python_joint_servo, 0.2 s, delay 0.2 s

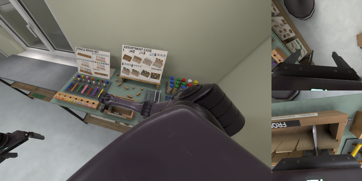R joints 24 5 -34 56 1 -73 85, 559 -149 850, 16 -24 -96, 83 56 0, 24. L joints 95 55 -113 87 -71 4 122, 510 344 1067, 0 0 -100, 0 100 0, 110. Torso joints 931. Base. Head -41 54. Camera 112 -45 1632, 44 -38 -81, -65 -76 0
right.servo_j([0.421, 0.083, -0.587, 0.975, 0.015, -1.268, 1.484])
right.gripper.move(0.024)
left.servo_j([1.665, 0.954, -1.972, 1.512, -1.247, 0.073, 2.130])
left.gripper.move(0.110)
torso.move(0.931)
base.move(0.000, 0.000, 0.000)
head.move(-0.711, 0.948)

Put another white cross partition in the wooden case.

right.servo_j([0.415, 0.089, -0.583, 0.999, 0.014, -1.284, 1.481])
base.move(0.000, 0.000, 0.001)
